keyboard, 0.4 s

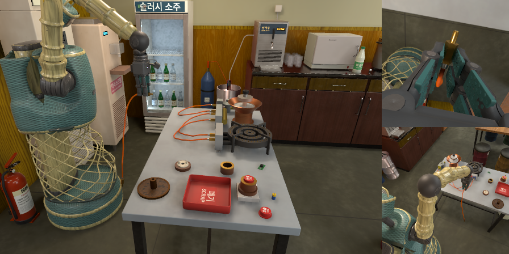R -226 371 1184, 0 100 0, -24 0 -97, 15. Camera 1448, 0 43 90, 100 0 0

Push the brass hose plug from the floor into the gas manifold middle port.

> x15
